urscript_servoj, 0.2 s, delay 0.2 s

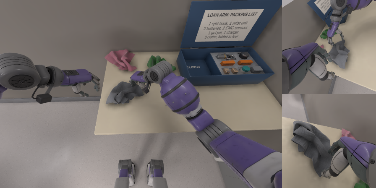R joints 49 13 -37 100 30 -73 -8, 484 15 785, 0 0 -100, 66 75 0, 60, tips 15 9 124, 21 85 125, 4 85 125, -13 85 122. L joints 85 82 -78 131 69 -42 8, 396 215 893, 0 0 -100, -71 70 0, 34, tips 14 -22 124, 23 -71 126, 6 -72 126, -10 -40 66. Torso joints 422. Base. Head 0 60. Camera 156 0 1286, 50 0 -87, 0 -100 0
servoj([0.8631, 0.2314, -0.6461, 1.7427, 0.5270, -1.2720, -0.1333]) # right
rq_move(95) # right
set_thumb([0.015, 0.009, 0.124]) # right
set_index([0.021, 0.085, 0.125]) # right
set_middle([0.004, 0.085, 0.125]) # right
set_ring([-0.013, 0.085, 0.122]) # right
servoj([1.4905, 1.4299, -1.3585, 2.2853, 1.2114, -0.7300, 0.1449]) # left
rq_move(164) # left
set_thumb([0.014, -0.022, 0.124]) # left
set_index([0.023, -0.071, 0.126]) # left
set_middle([0.006, -0.072, 0.126]) # left
set_ring([-0.010, -0.040, 0.066]) # left
set_torso([0.422])
set_base([0.000, 0.000, 0.0000])
set_head([-0.0011, 1.0488])

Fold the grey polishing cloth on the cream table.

servoj([0.8533, 0.2309, -0.6497, 1.7224, 0.5228, -1.2453, -0.1429]) # right
rq_move(96) # right
set_thumb([0.015, 0.010, 0.124]) # right
set_index([0.021, 0.084, 0.125]) # right
set_middle([0.004, 0.084, 0.125]) # right
set_thumb([0.015, -0.022, 0.124]) # left
set_ring([-0.010, -0.041, 0.065]) # left
